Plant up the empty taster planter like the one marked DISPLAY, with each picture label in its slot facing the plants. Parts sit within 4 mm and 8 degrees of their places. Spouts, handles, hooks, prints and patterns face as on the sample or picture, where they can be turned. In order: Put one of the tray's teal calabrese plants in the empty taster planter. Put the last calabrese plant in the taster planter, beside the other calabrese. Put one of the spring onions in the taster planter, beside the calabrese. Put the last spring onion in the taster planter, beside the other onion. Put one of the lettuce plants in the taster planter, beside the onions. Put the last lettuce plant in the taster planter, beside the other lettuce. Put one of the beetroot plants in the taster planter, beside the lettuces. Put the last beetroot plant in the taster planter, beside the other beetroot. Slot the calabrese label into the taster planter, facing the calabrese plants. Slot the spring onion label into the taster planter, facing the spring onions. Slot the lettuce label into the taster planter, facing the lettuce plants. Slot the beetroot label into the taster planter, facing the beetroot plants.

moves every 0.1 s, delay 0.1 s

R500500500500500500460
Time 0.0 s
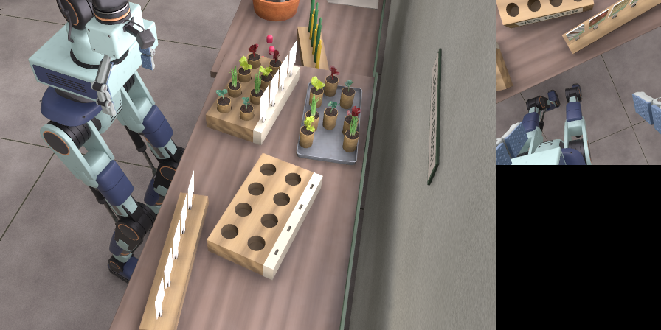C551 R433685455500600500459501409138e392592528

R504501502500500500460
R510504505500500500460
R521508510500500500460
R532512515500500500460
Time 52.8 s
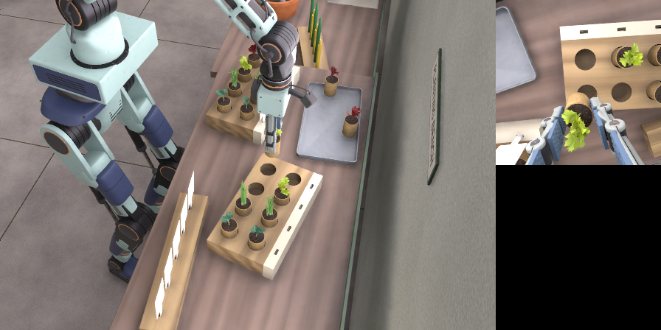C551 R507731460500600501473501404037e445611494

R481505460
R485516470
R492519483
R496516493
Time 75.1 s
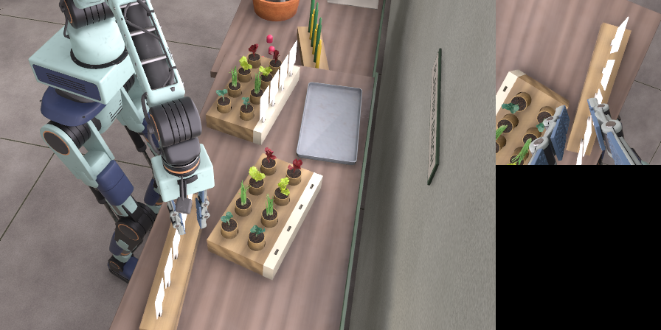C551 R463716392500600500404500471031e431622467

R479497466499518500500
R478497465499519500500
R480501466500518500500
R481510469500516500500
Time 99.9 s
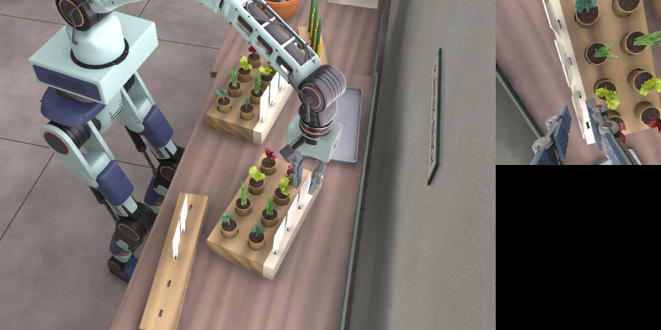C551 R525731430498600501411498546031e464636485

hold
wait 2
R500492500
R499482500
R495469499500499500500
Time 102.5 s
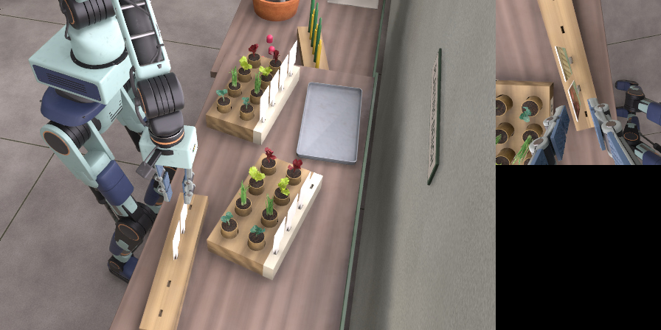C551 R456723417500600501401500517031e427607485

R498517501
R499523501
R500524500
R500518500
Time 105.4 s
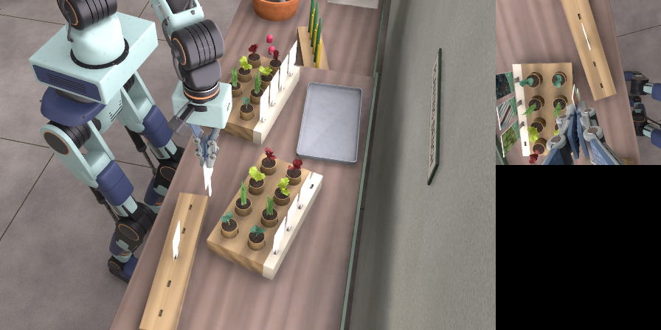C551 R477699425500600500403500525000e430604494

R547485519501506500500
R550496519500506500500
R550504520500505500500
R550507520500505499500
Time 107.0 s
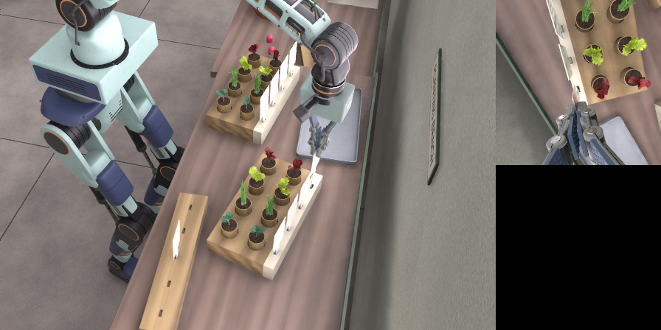C551 R532720446500600500411500546000e463628494

hold
R500506500
R500512500
R500515500501501500500
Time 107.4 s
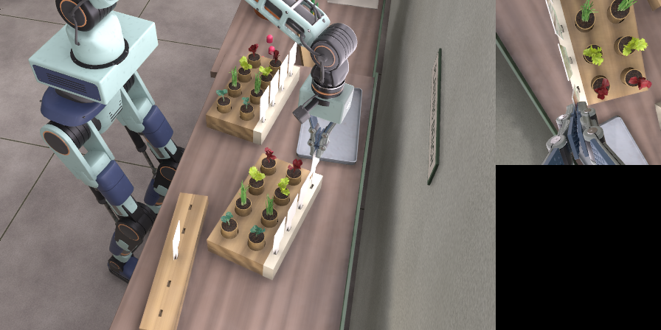C551 R532722446500600500411500546000e463628494

R500515499
R501516499500500501500
R503517499
R503512499500500501500
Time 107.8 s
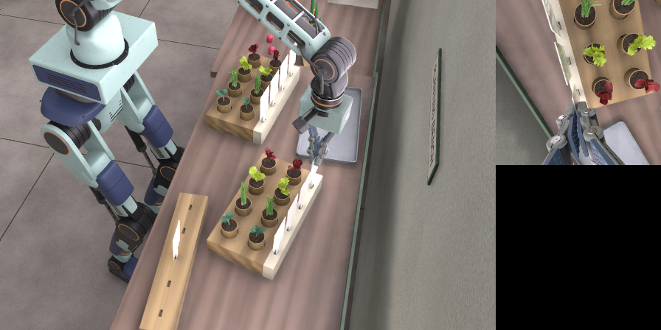C551 R532729446499600501411499546000e465631493

R500507500
R500502500
hold
hold
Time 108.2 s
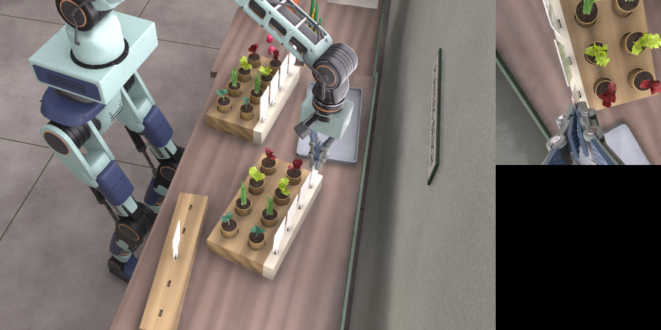C551 R533731445498600501411498546000e466634492

R500500500500500500525
hold
hold
R500500500
hold
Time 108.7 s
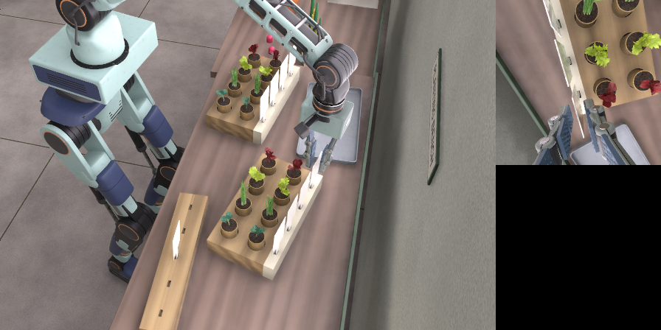C551 R533731445498600501411498546031e466634492

hold
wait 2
R500492500
R500483500
R500468500
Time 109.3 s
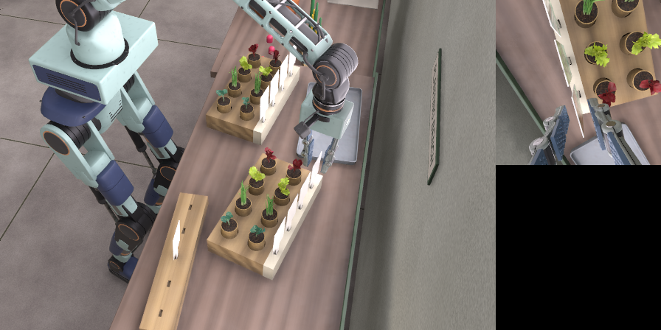C551 R533730445498600501411498546031e466633493

R497458502500500500540
R486458508500500500540e482474506
R474467515500500501540e475466511
R465476520500500500538e470461517
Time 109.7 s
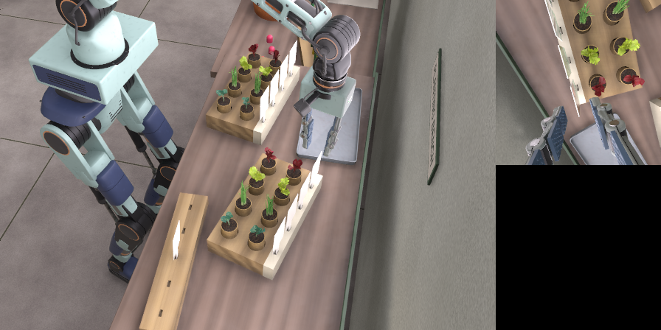C551 R529713448499600501411498546049e458621496

R462485522
R469491517501500501500
R481495510
R492499505
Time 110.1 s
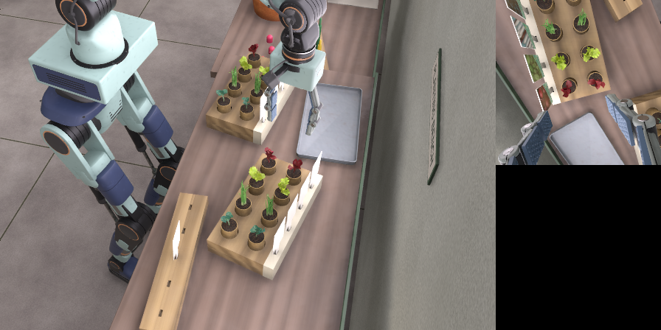C551 R516707456499600501411499546080e448611502

hold
hold
hold
hold
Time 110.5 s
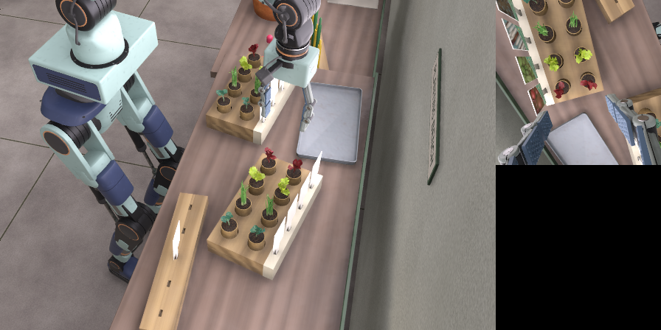C551 R514706457498600501411498546080e447609503

hold
hold
hold
hold
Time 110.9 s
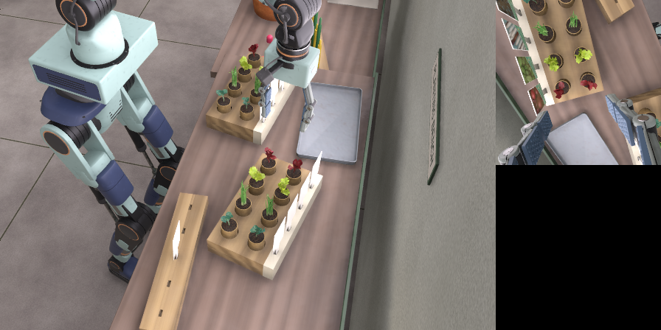C551 R514706457498600502411498546080e447609503

hold
hold
hold
hold
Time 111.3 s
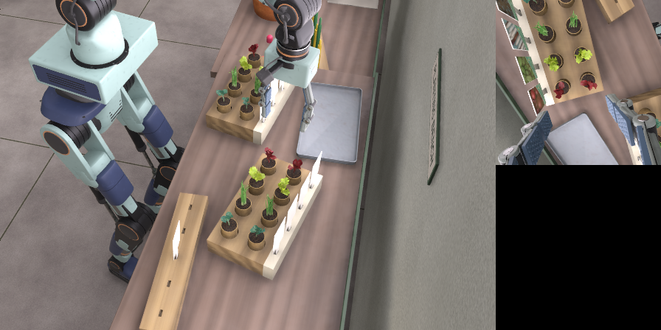C551 R514706457498600502411498546080e447609503

done
